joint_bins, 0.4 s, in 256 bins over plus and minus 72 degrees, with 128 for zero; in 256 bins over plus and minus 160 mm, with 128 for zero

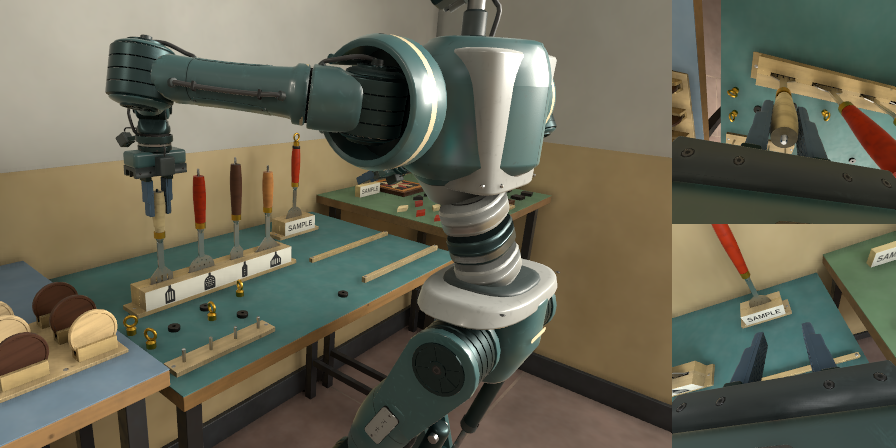R joints 32 78 -61 129 0 -54 87, 474 -331 207, 87 -7 -50, -9 -100 0, 42. L joints 97 43 -108 79 97 -77 -145, 543 274 212, 1 0 -100, 1 -100 0, 26. Torso joints 422. Base. Camera -373 782 502, 62 -72 -30, -75 -66 4

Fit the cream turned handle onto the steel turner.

128 128 128 128 128 128 128 98 126 128 128 128 127 130 128 0 128 128 128 128
